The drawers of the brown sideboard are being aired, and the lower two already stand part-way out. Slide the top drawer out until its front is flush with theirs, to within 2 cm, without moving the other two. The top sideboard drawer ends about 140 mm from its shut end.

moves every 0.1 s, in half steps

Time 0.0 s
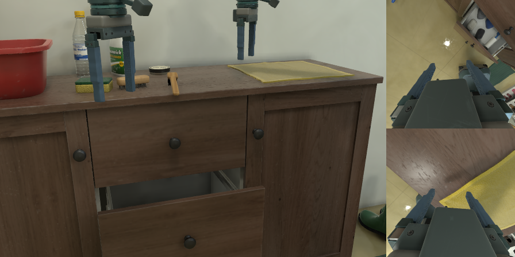C519 R541544545500600500549500587080e561481529 L461544424500600500548500588080e486481418

R502496499 L502496499
R507496487 L505496509502504503500
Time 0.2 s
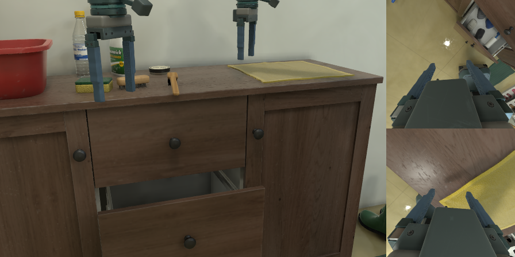C519 R541544545501600500549500587080e561481529 L461544424500600500548500588080e486481418

R518496468 L509496528508512507495
R531496448 L514494547512520509500
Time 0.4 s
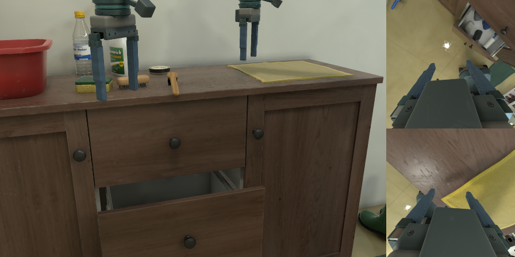C519 R543544540501600500549500587080e563481526 L462544428497600503553499585080e488481419

R537496433 L519492561514526512491
R539496424 L524492570518528514500
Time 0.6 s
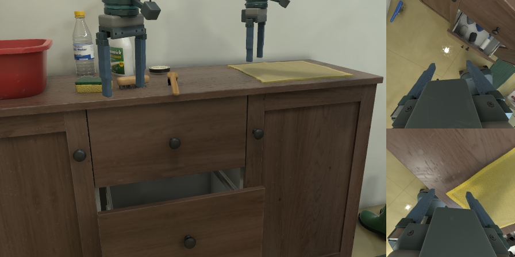C519 R547544533500600500549500587080e567481520 L464543435493599509561497579073e491481421

R543496421 L528490572518528514489
R543498421 L528488572518528514500
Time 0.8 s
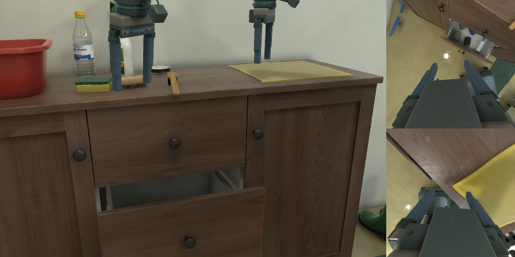C519 R552544524500600500549500587080e572481512 L467542443489598517569495572069e496481424

R541496422 L529486574518528514496
R541496422 L533484575518530514500
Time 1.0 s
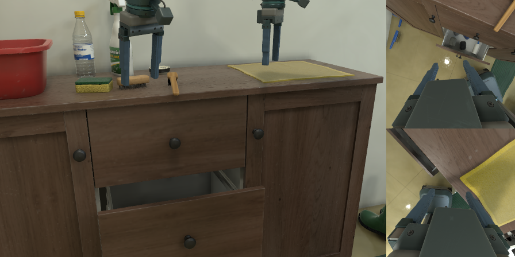C519 R556544516500600500549500587080e576481504 L470541451487596525577494564065e501481426

R541496422 L538482575518530514497
R541498422 L540480575519530515500
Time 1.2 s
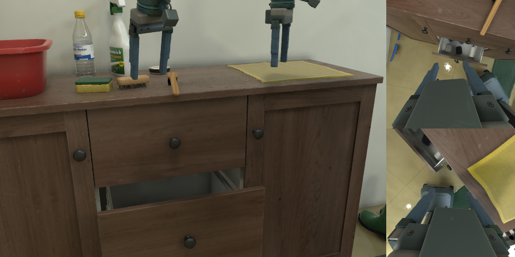C519 R560544508501600500549500587080e581481497 L474540459485594532584495554062e506481429

R543498421 L542478574519528515496
R543498421 L545476574518528514500
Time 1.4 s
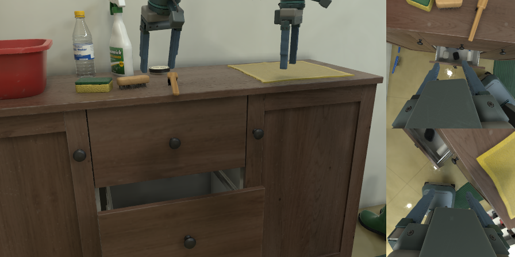C519 R564544499501600500549499587080e586481490 L479537467484590540589496545058e511481431

R541498422 L548476572518530514500
R537498433 L543478562515526513500
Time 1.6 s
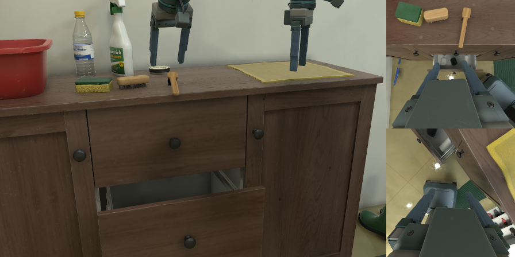C519 R568543491501600500549499587080e591481483 L483535474484587547594498534058e515481434

R526498449 L535482549513520510500
R514498469 L523486530508512504500
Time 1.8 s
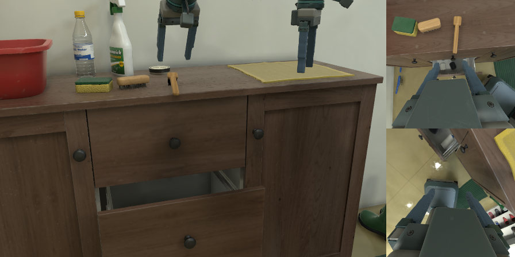C519 R571544486501600500549499587080e594481478 L487534479485584552596500528058e518481436

R506498488 L510492510504504502500
hold
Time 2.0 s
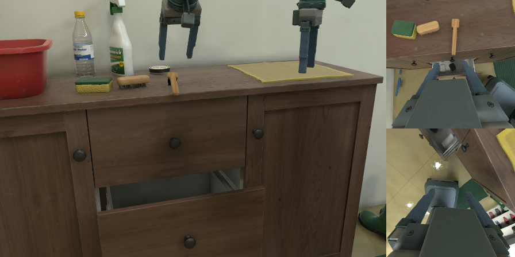C519 R571543485501600500549500587080e595481477 L487533480485584552596500528058e519481436

R502498499
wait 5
R502500499 L503498498
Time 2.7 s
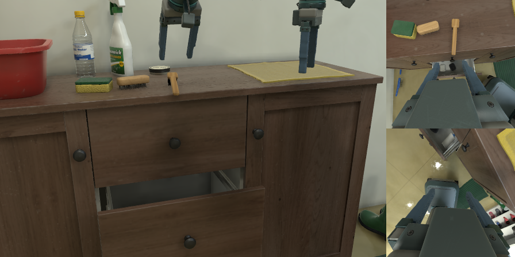C519 R571543485501600500549500587080e594481477 L487533480485584552596500528058e519481436

R502506499e498508501 L503504498e502508499
R502516499e498518501 L503514500e500518500
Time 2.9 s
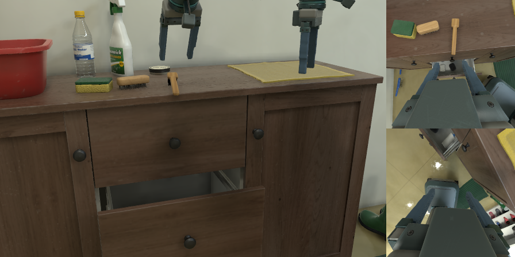C519 R571544485501600500549500587080e594481477 L487534480485584553596500528058e519481436

R501526502e498528501 L501524502e498528501
R501534502e498536501 L502534499e498536501
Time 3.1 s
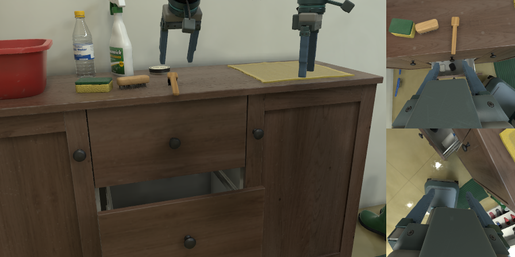C519 R571547485501600500549500587080e594484477 L487537480485584553596500528058e519484436

R502542499e498540501 L502542499e498540501
R502550499e500544500 L502550499e496544505
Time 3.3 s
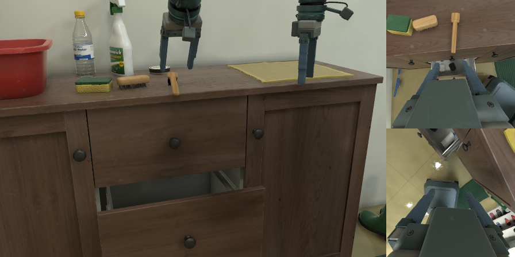C519 R571550486501600500549500587080e594489477 L487540480485584552596500528058e519489436

R502556499e500546500 L502554499e496546508
R502554499e500544500 L502552499e496544505
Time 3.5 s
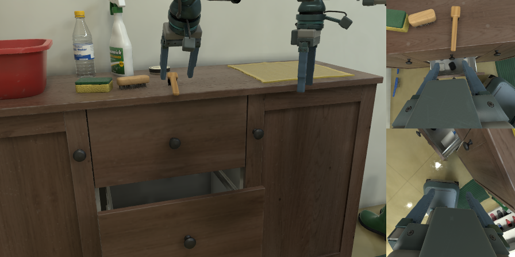C519 R571557486501600500549500587080e594494477 L487547480485585551596500528058e519494436

R502556499e500544500 L502550499e498544504
R502554499e498544501 L503548500e498544501
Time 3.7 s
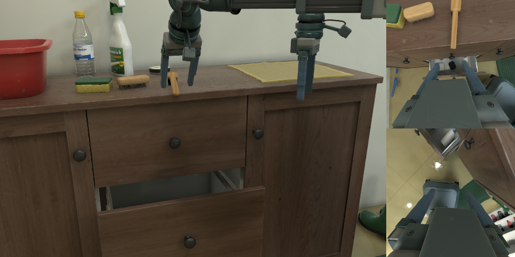C519 R571562485501600500549500587080e594499477 L487552480485585551596500528058e519499436

R502556499e498544501 L503552500e498544504
R502556499e498544501 L500550500e497544502
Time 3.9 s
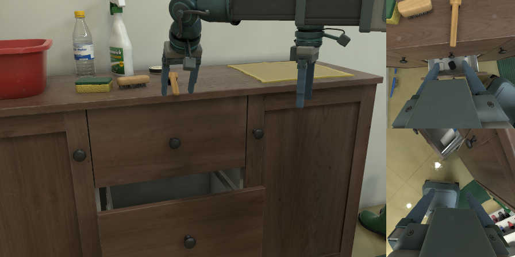C519 R571566485501600500549500587080e594504477 L488557480485585551596500528058e519504437

R502556499e498544501 L500550500e498544501
R503556500e498544501 L502550499e498544501
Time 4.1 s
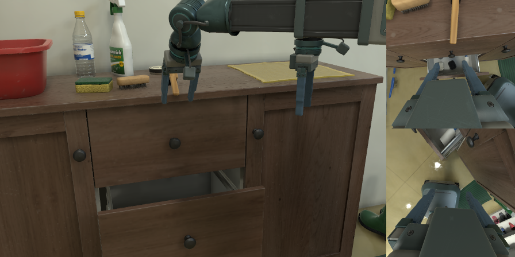C519 R571571485501600500549500587080e594509477 L487562480485585551596500528058e519509437

R503556500e498544501 L502550499e500544500
R500556500e498544501 L502550499e498544501
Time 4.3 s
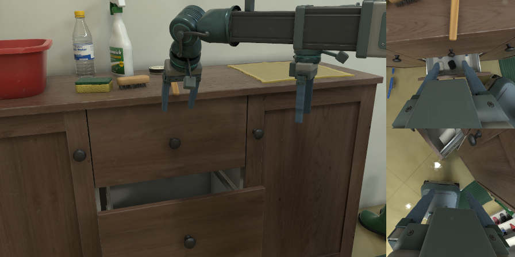C519 R571576485501600500549500587080e595514477 L487567480485585551596500528058e519514437

R500554500e498544501 L502548499e500544500
R502556499e498544501 L502550499e498544501
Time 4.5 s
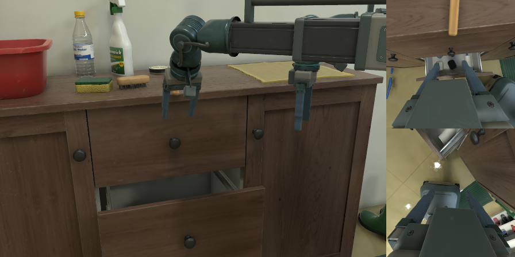C519 R571582486501600500549500587080e594519477 L487572480485585551596500528058e519519437

R502554499e500544500 L502548499e498544501
R502554499e498544501 L502550499e498544501
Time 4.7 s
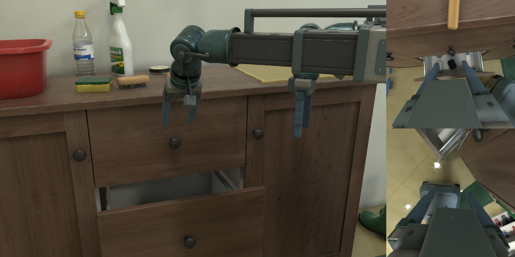C519 R571587485501600500549500587080e594524477 L487577480485585551596500528058e519524437

R502554499e498544501 L502548499e498544501
R502554499e498544501 L500550500e498544501
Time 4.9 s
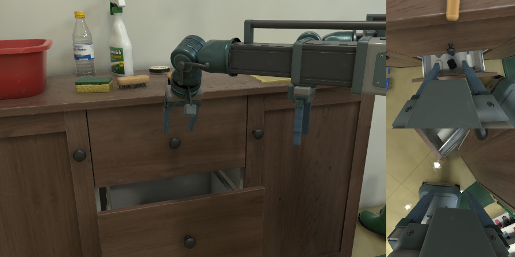C519 R571592485501600500549500587080e595529477 L488582480485585551596500528058e519529436

R500556500e498544501 L500550500e497544502
R500556500e498544501 L503550500e498544501
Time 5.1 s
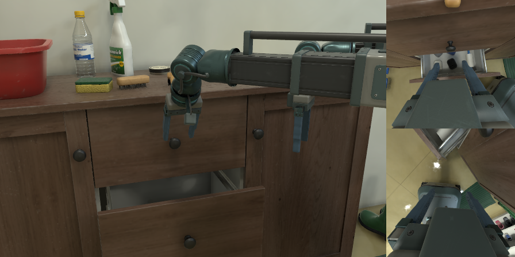C519 R571595485501600500549500587080e594534477 L487586480485585551596500528058e519534437

R502552499e498544501 L503546500e500544500
R503544500e500544500 L502540499e501544494
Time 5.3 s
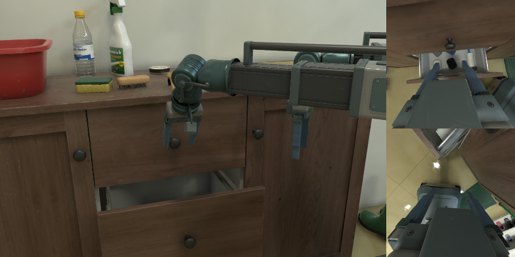C519 R571600485501600500549500587080e594539477 L488591480485585551596500528058e519539437

R503534500e498536501 L502528499e501536494
R502518499e498520501 L502516499e500520497
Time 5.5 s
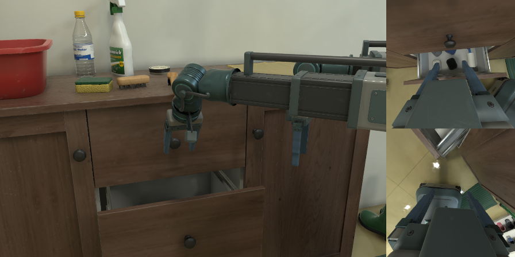C519 R571606486501600500549500587080e595543477 L488596480485584552596500528058e520543436

hold
hold
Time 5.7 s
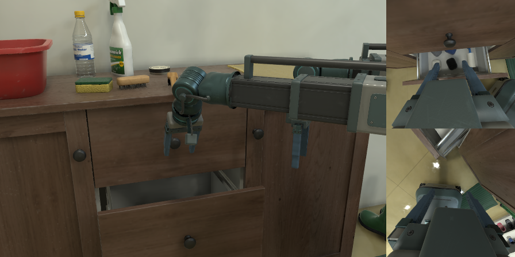C519 R571607485501600500549500587080e595544477 L488596480485584552596500528058e519544436

hold
R500498500 L498496520
L493496541500500500493
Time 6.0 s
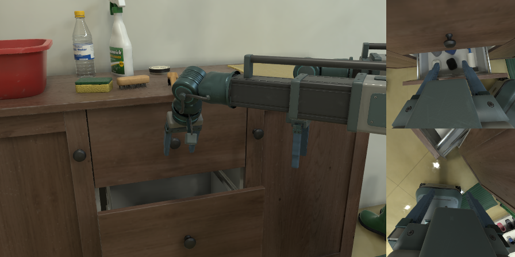C519 R571606485501600500549500587080e594544477 L487596481485584553596500528058e519544437

L489496557503500500500
L485494562
